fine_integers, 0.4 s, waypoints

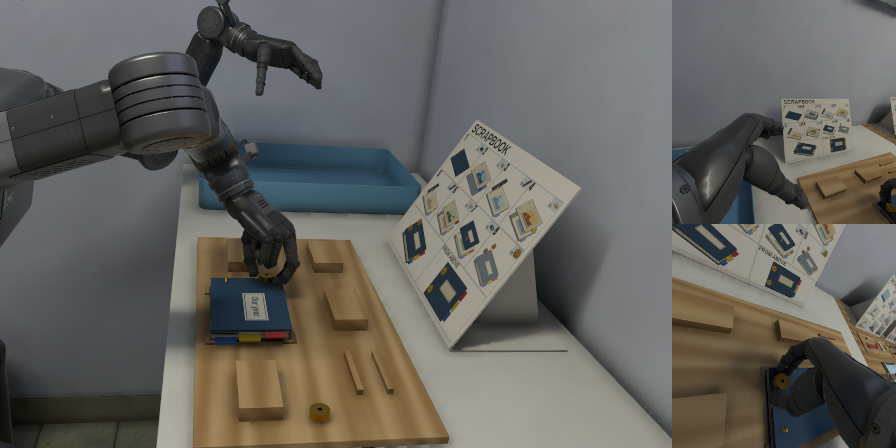R 497 -78 48, -1 1 -100, 86 -51 -1, 29, tips 14 24 124, 23 67 125, 6 69 125, -10 42 57, -22 41 52. L 547 282 292, 21 -73 -65, -96 -3 -28, 96, tips 15 12 123, 21 -106 124, 4 -106 125, -13 -107 122, -28 -104 102. Base. Camera 405 -1064 521, 18 92 -36, 98 -16 10
49675,-7774,4799,-27174,-15555,111,2947,1409,2377,12407,2327,6725,12477,591,6923,12519,-967,4215,5699,-2219,4142,5188,54737,28248,29183,17301,-18965,10545,9600,1501,1200,12308,2112,-10565,12424,396,-10618,12530,-1257,-10691,12154,-2815,-10436,10223,0,0,0

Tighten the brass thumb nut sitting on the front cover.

49600,-7892,4768,-18041,-25630,134,3191,1512,2351,12406,2317,7002,12478,591,7023,12519,-965,4092,6417,-2175,3952,5673,54746,28247,29187,17307,-18964,10547,9600,1501,1195,12310,2112,-10562,12425,396,-10616,12531,-1257,-10691,12154,-2815,-10435,10223,1,-3,-2
